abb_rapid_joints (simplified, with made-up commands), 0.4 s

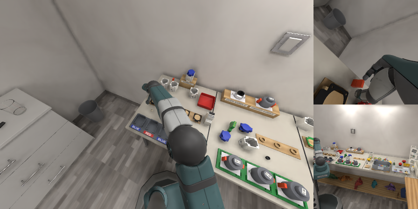R joints -92 53 63 20 -40, 41 768 37, 38 25 -89, -55 84 0, 17, tips 15 24 124, 15 69 126, 7 43 74. Torso joints 492. Base. Head 76 55. Camera -43 243 633, 14 56 -82, 97 -24 0
MoveAbsJ [-92.2,53.1,62.5,19.8,-40.2], v10, fine, tool0;
g_MoveTo 16.7;
Set_thumb [15.3,24.3,124.4];
Set_index [14.9,68.8,125.8];
Set_middle [6.5,43.3,74.2];
Set_torso [492.1];
Set_base [0.0,0.0,0.0];
Set_head [76.1,55.0];

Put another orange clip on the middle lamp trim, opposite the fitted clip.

MoveAbsJ [-92.2,53.2,62.4,19.8,-40.2], v10, fine, tool0;
g_MoveTo 8.4;
Set_thumb [15.3,29.3,124.4];
Set_index [15.9,61.8,125.8];
Set_middle [6.4,43.5,73.8];
